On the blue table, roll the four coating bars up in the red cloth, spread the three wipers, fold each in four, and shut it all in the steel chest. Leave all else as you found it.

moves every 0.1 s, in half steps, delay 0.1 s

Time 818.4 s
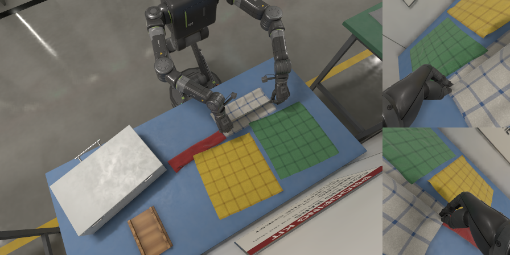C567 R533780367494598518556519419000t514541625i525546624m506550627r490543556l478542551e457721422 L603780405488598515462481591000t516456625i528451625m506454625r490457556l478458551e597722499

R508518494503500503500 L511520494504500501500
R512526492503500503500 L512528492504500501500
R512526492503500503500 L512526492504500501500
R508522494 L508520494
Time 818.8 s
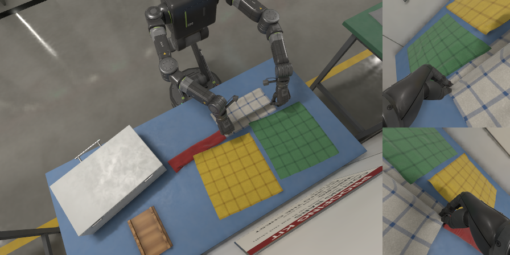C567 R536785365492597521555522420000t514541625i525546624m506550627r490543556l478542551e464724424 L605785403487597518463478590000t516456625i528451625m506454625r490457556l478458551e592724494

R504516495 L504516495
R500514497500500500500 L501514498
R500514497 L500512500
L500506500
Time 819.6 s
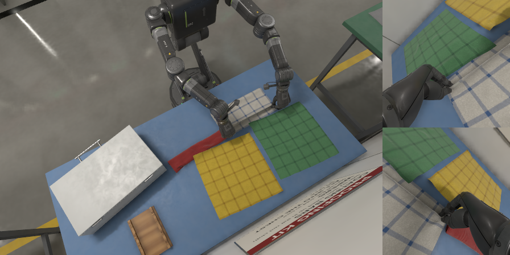C567 R537789364492597521555522420000t514541625i525546624m506550627r490543556l478542551e469726426 L606789401487597519463478590000t516456625i528451625m506454625r490457556l478458551e588726491

hold
hold
L499496504
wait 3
R497494503498500499500t504527487i495491495m498485491r500500501l500500501 L499496504497500500500t502474488i492512495m498510494r499500500
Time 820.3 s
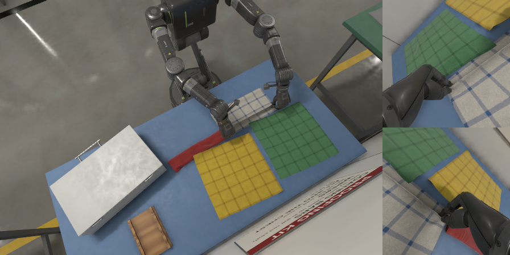C567 R537789364492597521555522420000t514541625i525546624m506550627r490543556l478542551e469726426 L606789402487597519463478590000t516456625i528451625m506454625r490457556l478458551e588726491

R499494502t503514494i497499499m499495495r500498503 L499496502t500489495i495504498m500500498r500502503l501501503
R500494500497500497500t501497499i500510501m500507498r500497508l501499504 L500496500498500499500t499506499i498494499m500489500r500502507l501502507
R500494500t501491500i499511500m500510499r500499505l501498505 L500494500497500497500t498512500i499494499m500487501r500501505l500502505
R500496500497500497500t501489500i500512500m500510499r500500503 L500494500t498515501i499490500m500485502
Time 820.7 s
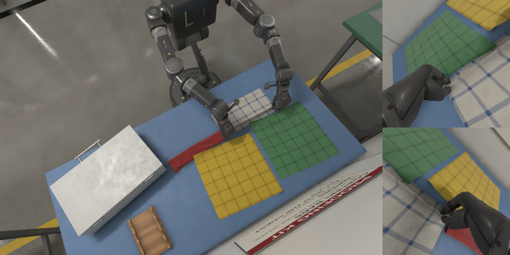C567 R537788363493598520555520419002t515539624i524555625m506557625r490541562l478541555e468726425 L607789401488598517462480590000t516460623i524444625m507445624r490459562l479460557e589726492

R500494500t500496500i500504500m500502500r500500502 L500494500496500499500t498507501i499497500m499494501r500500502l500500502
R503494497494500498500t500495500i500505500m500504500l500500502 L501494496496500499500t500505500i500496499m499496500
R504494493493500496500t500494500i500506500m500505500r500500502 L504494493494500498500t500505500i500495499m500495500r500500502
R504494493494500495500r500500502l500500502 L502494491491500498500r500500502l501500501
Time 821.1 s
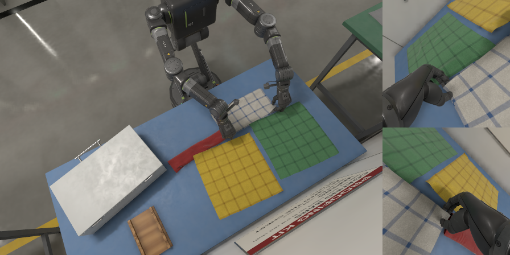C567 R538788361495598516556517419018t515530624i524563625m506563625r490541564l478540558e467726425 L608788400489598514462483591018t515470624i523437625m506436625r490459564l478461558e589726492

R504496493494500495500 L504494493491500498500
R505494491494500495500 L507496492493500496500
R505494491493500496500t500499500i500501500m500501500l501499501 L505494491491500495500t500501500i500499500m500499500r500501501
R506490490490500494500 L504492490488500495500
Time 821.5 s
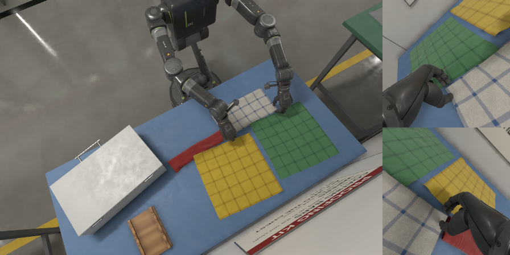C567 R539787359498599512556511418024t515527624i524567625m506566625r490541566l478540559e468726425 L609787397491599508462489592025t515473624i524433625m506433625r490459565l479461559e589727492

R506488490488500492500 L506488490488500495500
R505486488488500492500 L509486489487500494500
R505482488488500492500t500497500i500502500m500502500 L506482490487500494500t500503500i500498500m500498500
R504470498488500492500e475486492 L501470498487500494500
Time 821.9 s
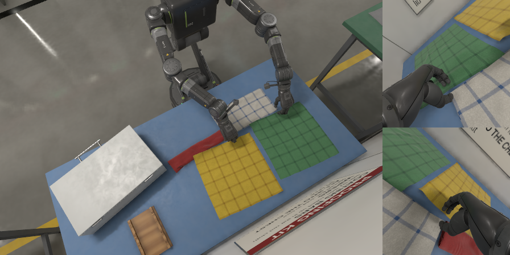C567 R541785356503600504557502418026t515526624i524568625m506567625r490541566l479539560e465726424 L611785394495600500462499592027t515474624i524432625m506432625r490460566l479461559e591727494

R501456508489500491500e458476485 L495456506485500495500e536476529
R497450516489500491500 L491448513487500497500
R497446519489500491500 L490446515488500495500
R497448519488500492500 L491448513488500495500
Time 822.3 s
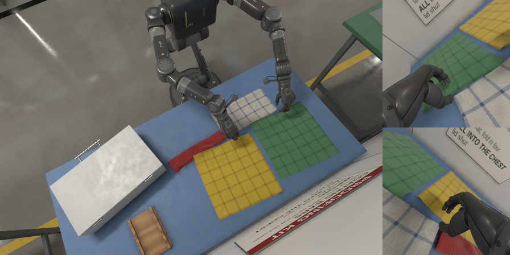C567 R541776357509599496556492418030t515524624i524569625m506569625r490541566l479539560e456721421 L610776395499600490462508592030t514476624i524431625m506431625r490460566l479461559e600722501

R498452514490500494500 L492452512488500495500
R498470509 L493468508
hold
hold
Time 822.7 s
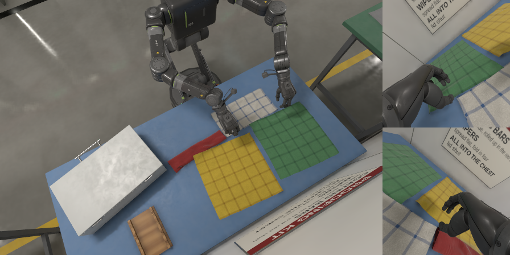C567 R541769359512599491556486418030t515524624i524569625m506569625r490541566l479539560e451718420 L609770396501599485462514591030t514476624i524431625m506431625r490460566l479461559e603719505

hold
hold
R511496520500488503500t500494500i500506500m500507500 L506490526497500500500t501503500i500497500m500497500
R523496538502478507500t500488500i500512500m500512500 L517482551496500499500
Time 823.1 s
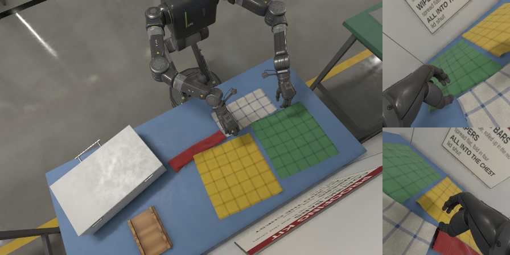C567 R542770360512599492558487420033t515523624i524571625m506571625r490541566l479539560e452719420 L609769397501599485462514592032t515477624i524430625m506430625r490460566l479461559e604719506

R530494547505474510500t500484500i500516500m500516500 L523478565494500498500
R530494547505474510500t500486500i500514500m500514500 L520480565t500501500
R529496543505474510500 L519480561496500499500
R529498543505472510500e529494506 L517480560496500499500
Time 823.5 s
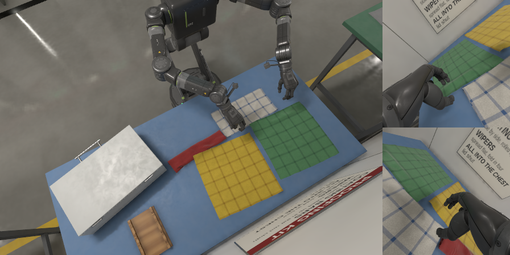C567 R548769369506600497573494432067t515506624i524588625m506588625r490541566l479539560e456718421 L614765410502598481462518591036t515479624i524428625m506428625r490460566l479461559e612718520

R527496542505472510500 L517480560496500499500
R527496542503474508500t500499500i500501500m500501500 L516480561496500499500t500502500i500498500m500498500
R523504541502472504500t500494500i500506500m500506500 L508486558496502499500e518492558
R518514537502468501500t500488500i500512500m500512500 L500490552493506499500
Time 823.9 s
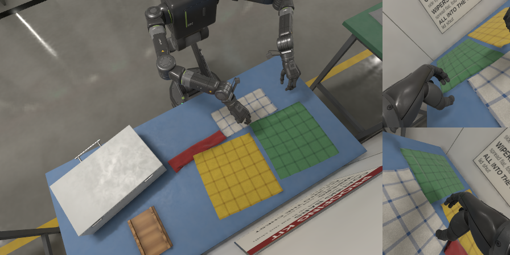C567 R554769378500600500585500448073t515503624i524591625m506591625r490541566l479539560e461718422 L617762422503597478463522590039t515480624i524426625m506426626r490460566l479461559e617716533

R514520533500468500500t501485499i500514499m500515500 L494492547493508499500
R514522533500468500500 L492496549493506499500
R515520534500468500500t500495499i500504499 L492494549492506501500
R517518533500466500500 L494492550492508501500
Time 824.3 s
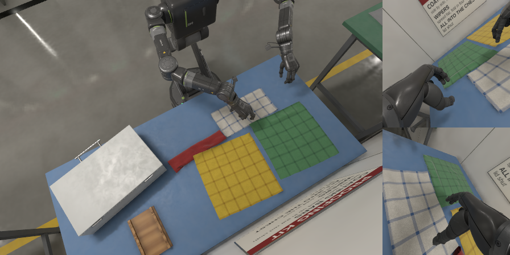C567 R557774384500600500595500469096t515488623i524605624m507606625r490541566l479539560e463722423 L616761432503596472467527590040t515481624i524426625m506426626r490460566l479461559e620717546

R515520534500466500500 L495492551492508501500
R515520534500468500500 L494494550493506502500
R514520533500468500500 L492494549493506502500
R515520532501468498500 L493494544493506499500
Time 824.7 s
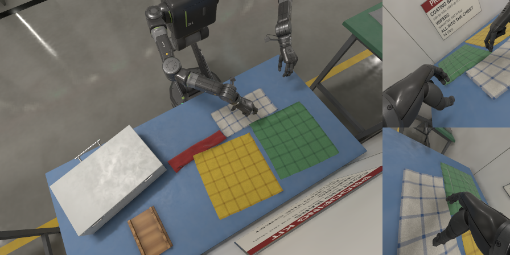C567 R561778391500600500600500492096t515488623i524605624m507606625r490541566l479539560e467726425 L616760442500594466471532590040t515481624i524426625m506426626r490460566l479461559e620718558

R510524525501472498500 L495494530
R504528517500476500500
R501530508500480500500
R501530508500482500500
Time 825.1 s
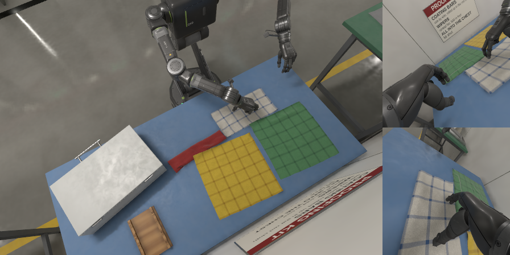C567 R563784395500600500599500510096t515488623i524605624m507606625r490541566l479539560e472731428 L616760445500593464473534590040t515481624i524426625m506426626r490460566l479461559e620718562

R500522506 L497498500
R499514504
R496510502500500500500
R497508500
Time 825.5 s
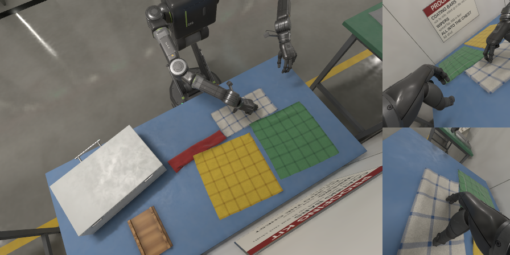C567 R563788396500600500599500515096t515488623i524605624m507606625r490541566l479539560e474733429 L616760445500593465473534590040t515481624i524426625m506426626r490460566l479461559e620718562

R497508500
R497508500
R497506500
hold
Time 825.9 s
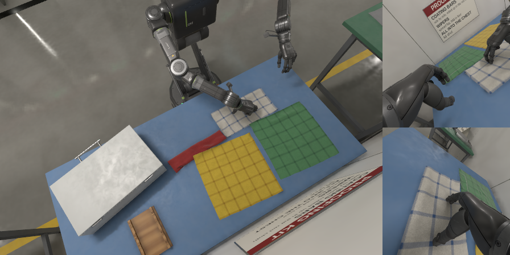C567 R563790395500600500599500515096t515488623i524605624m507606625r490541566l479539560e474734430 L616760445500594465473534590040t515481624i524426625m506426626r490460566l479461559e620718562

hold
hold
Rm500501500
L496498499
L497498497
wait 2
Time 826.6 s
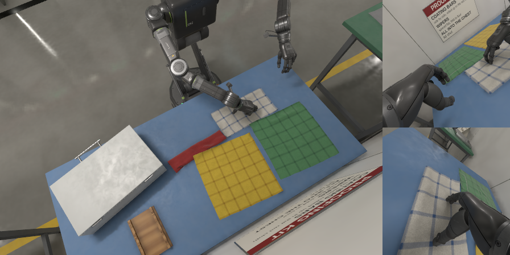C567 R563790395500600500599500515096t515488623i524605624m507606625r490541566l479539560e474734430 L615760445500594465473534590040t515481624i524426625m506426626r490460566l479461559e620718562

Rm499500501
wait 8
Rm500501499
R497502503
R495502512
R490500521e475498486
R488500526 Le502494501
